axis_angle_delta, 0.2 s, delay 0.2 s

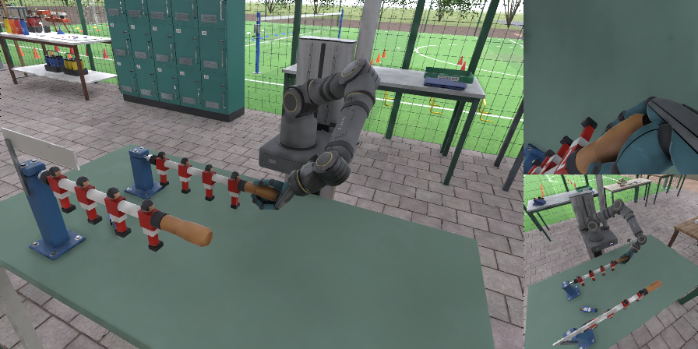R 461 51 124, 2 -100 -3, 17 4 -98, 20, tips 12 20 104, 18 54 105, 3 52 105. Base. Camera 1080 379 560, -78 -40 -48, -47 88 3

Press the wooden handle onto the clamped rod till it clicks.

position: 0.0 0.0 0.0; rotation: -0.61 -0.09 -0.79 0.2; gripper: 2.5; thumb: 0.0 -0.3 0.0; index: 0.0 0.3 0.0; middle: 0.0 0.3 0.0
base: 0.0 0.0 0.0
